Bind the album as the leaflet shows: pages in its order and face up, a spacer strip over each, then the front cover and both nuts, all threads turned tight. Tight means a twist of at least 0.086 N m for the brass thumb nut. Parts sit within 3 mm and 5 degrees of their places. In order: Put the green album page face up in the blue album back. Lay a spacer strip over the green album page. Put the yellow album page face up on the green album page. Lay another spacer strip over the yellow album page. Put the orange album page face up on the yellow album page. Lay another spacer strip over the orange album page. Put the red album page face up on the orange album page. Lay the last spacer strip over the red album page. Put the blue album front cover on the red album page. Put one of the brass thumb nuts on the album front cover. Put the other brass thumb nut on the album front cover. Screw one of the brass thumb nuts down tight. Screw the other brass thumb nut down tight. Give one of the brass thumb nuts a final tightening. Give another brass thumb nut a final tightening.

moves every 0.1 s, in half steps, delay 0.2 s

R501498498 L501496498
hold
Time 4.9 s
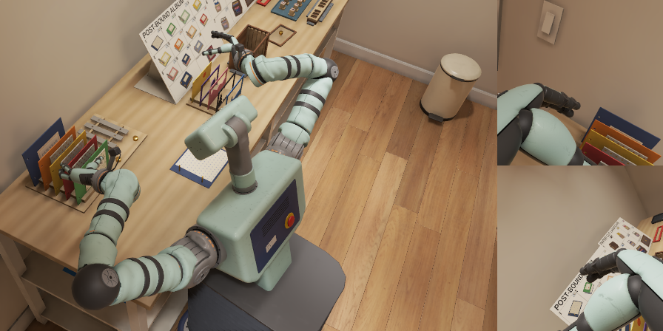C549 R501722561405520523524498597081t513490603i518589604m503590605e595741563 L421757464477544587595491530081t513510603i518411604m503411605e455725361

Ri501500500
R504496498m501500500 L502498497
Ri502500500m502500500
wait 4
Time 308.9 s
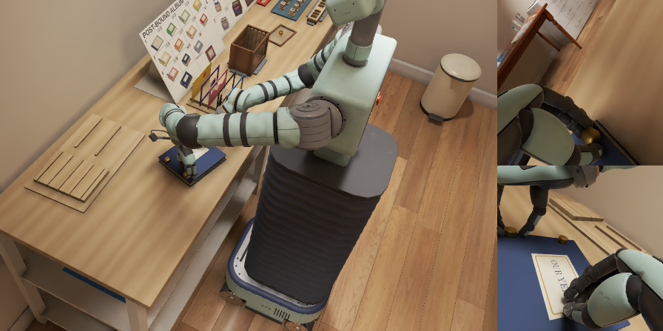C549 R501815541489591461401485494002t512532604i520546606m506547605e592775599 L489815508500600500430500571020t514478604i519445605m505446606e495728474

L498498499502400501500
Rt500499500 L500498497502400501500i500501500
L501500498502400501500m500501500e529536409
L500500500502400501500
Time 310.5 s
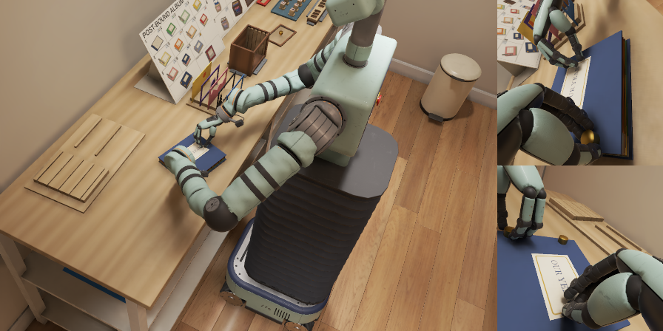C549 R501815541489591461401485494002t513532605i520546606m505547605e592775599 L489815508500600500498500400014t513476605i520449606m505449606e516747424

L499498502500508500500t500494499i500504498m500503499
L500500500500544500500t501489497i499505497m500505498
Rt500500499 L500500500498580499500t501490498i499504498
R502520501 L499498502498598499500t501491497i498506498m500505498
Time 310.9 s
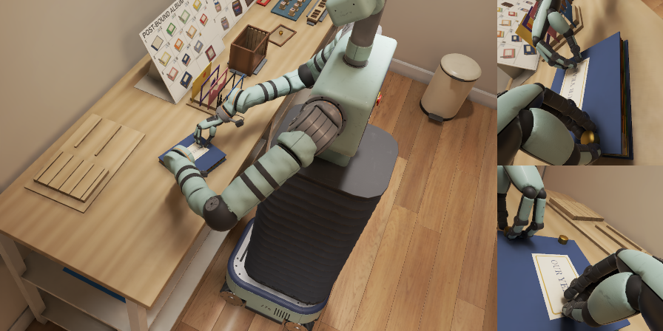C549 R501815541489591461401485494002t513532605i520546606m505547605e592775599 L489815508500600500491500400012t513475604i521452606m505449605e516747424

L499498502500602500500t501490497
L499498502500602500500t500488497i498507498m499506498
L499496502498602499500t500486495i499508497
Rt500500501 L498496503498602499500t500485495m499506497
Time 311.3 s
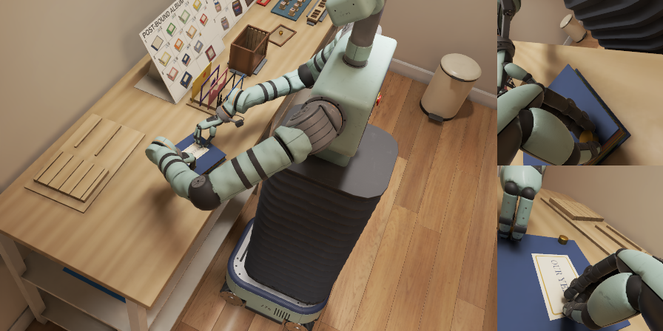C549 R501815541489591461401485494002t513532604i520546606m505547605e592775599 L489815508500600500427500432010t514474604i520452605m506450605e506743436

L499498504498602499500
L499496504497602500500
L499496504499602502500
L502496504499602502500
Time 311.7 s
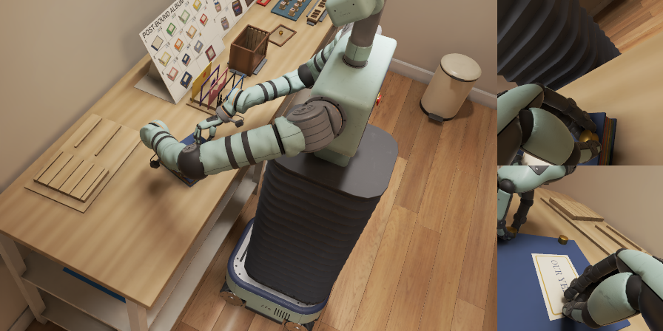C549 R501815541489592461401485494002t513532605i520546606m505547605e592775599 L489815508500600501400500503009t514473604i521453605m505451604e497737455

L502496504497602500500
Rt500499500 L502496504497602500500
L502496504499604502500t497486496
L502496504499602502500
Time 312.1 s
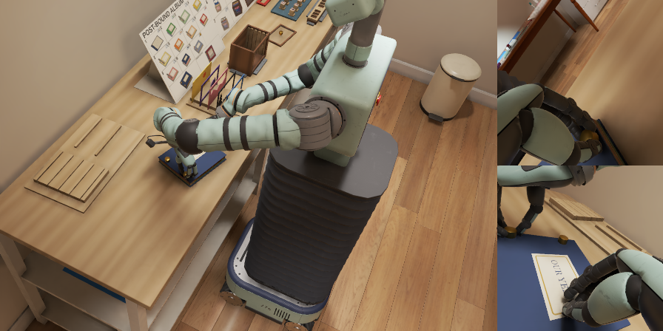C549 R501815541489591461401485494002t513532605i520546606m505547605e592775599 L489815508500600500438500578009t515473604i521452605m505451604e494728474

R504518501m500510506 L503496502498596499500t498490497i498505498m500505498
L503496502498566499500t500497499i499502499m500502499
Lt501501500i500499500m500500499
L503496502500468500500t500502500m500499500e502516491
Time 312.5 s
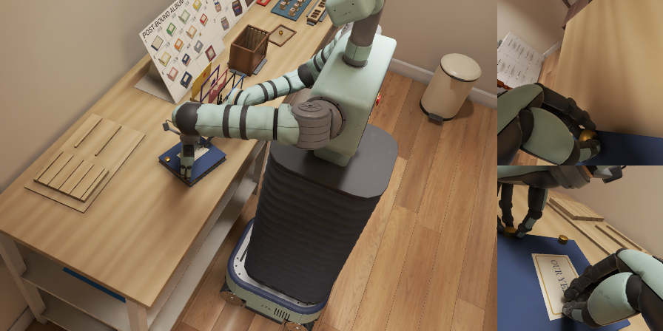C549 R501815541489591461401485494002t513532605i520546606m505547605e592775599 L489815508500600500495500600009t514472604i521452605m505450605e494722479

L502498501500420500500t500502500i500499500m500499500
L500498500500402500500t500503500i500499500m500498500
L500498500500400500500t500504500i500498500m500497500
Rm500510505 L500500500500400500500t500502500i500498499
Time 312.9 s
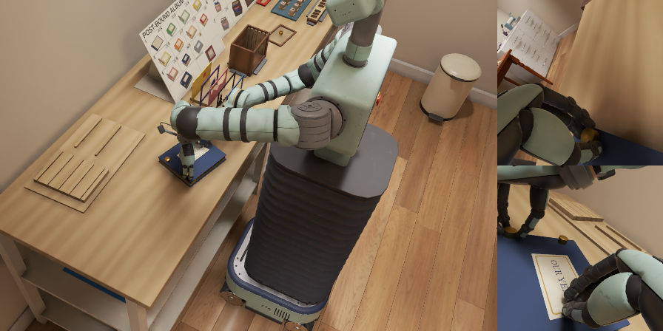C549 R501815541489591461401485494002t513532605i520546606m505547606e592775599 L489815508500600500453500588014t515475604i522448606m505448605e494726476

L501500498500400500500
L500498497500400500500
L498498499503400500500t499500500i499497500m500499500
L498500499503400500500t498501500
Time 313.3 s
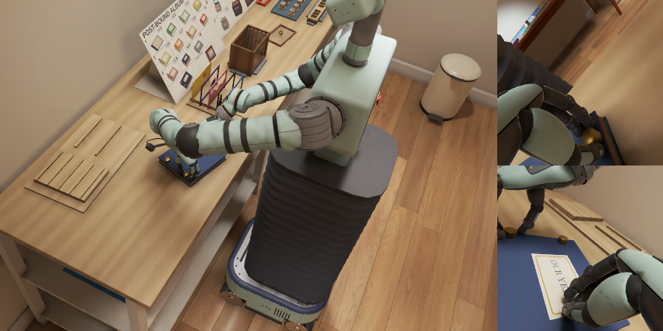C549 R501815541489591461401485494002t513532605i520546606m505547606e592775599 L489815508500600499408500539019t515477604i522447605m505445605e495732469

L500500497502400501500i499497500m501498500e529536409
L501498498502400501500
L500498500502400501500
L500500500502400501500
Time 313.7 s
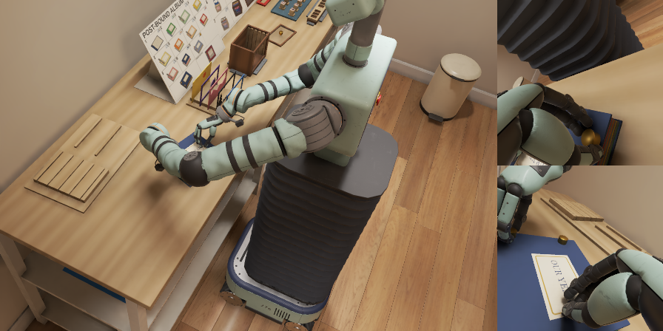C549 R501815541489591461401485494002t513532605i520546606m505547606e592775599 L489815508500600499407500464021t513478604i521444605m505444605e499738451

Rm500509504 L500498500502400501500t500501500
L500498500502400501500
L502498501503406502500
L502496504504438501500
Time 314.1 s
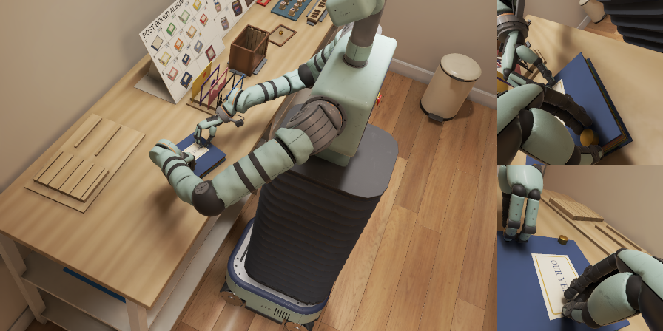C549 R501815541489591461401485494002t513532605i520546606m505547605e592775599 L489815508501600498459499409022t513478604i520443605m506443605e508744432

L502496504504472501500
L500500503502490501500
hold
hold
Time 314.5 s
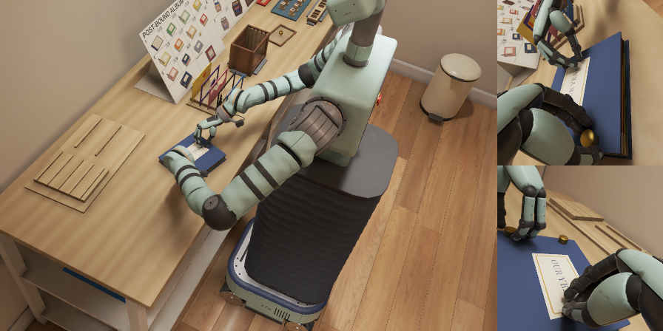C549 R501815541489591461401485494002t513532605i520546606m505548605e592775599 L489815508501600500498500400023t513479604i520443605m506443605e515746424

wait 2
Rm500508505 L497498500499500502500t500498500i500501500m500502500
Lt500495500i500503500m500504500
hold
Li500503500m500504500
